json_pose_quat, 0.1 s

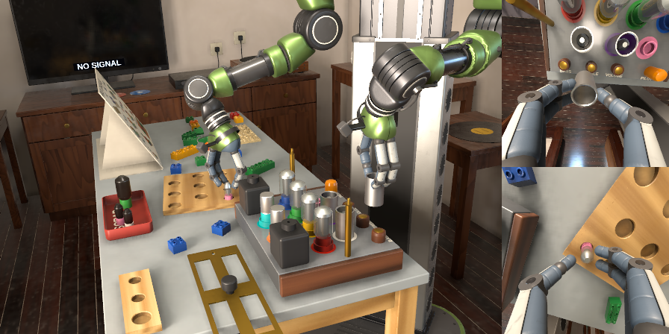R 280 -324 63, 0 1 -100, -13 -99 -1, 28, tips 0 -23 146, 12 22 146, -12 22 146. L 329 73 163, 0 0 -100, -67 -74 0, 27, tips 0 23 145, 12 -21 146, -12 -22 145. Base. Camera 1225 349 570, -78 -50 -38, -52 85 -6
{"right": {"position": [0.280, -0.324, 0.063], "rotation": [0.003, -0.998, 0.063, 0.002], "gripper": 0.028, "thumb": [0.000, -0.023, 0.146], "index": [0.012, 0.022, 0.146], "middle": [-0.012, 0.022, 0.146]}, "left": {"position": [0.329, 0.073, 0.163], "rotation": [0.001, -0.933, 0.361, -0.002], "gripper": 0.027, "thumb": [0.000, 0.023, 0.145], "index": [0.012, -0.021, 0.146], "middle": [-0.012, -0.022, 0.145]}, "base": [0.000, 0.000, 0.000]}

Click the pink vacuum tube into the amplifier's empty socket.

{"right": {"position": [0.280, -0.325, 0.051], "rotation": [0.002, -0.998, 0.063, 0.002], "gripper": 0.018, "thumb": [0.000, -0.017, 0.146], "index": [0.012, 0.017, 0.146], "middle": [-0.012, 0.018, 0.146]}, "left": {"gripper": 0.012, "thumb": [0.000, -0.010, 0.129], "index": [0.012, 0.007, 0.132], "middle": [-0.012, 0.005, 0.133]}}
